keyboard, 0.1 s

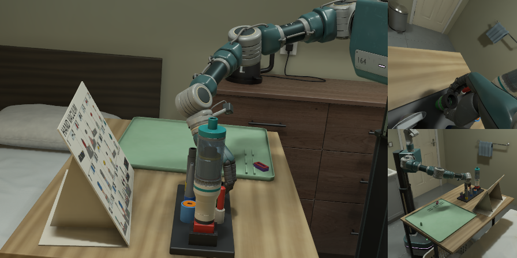R 99 541 1232, -1 100 0, 61 1 -79, 26, tips 14 24 124, 25 66 125, 7 64 125, -10 43 56, -22 42 50. Base. Camera 615, 2 31 95, 100 -7 0

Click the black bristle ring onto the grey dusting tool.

> r1 x15
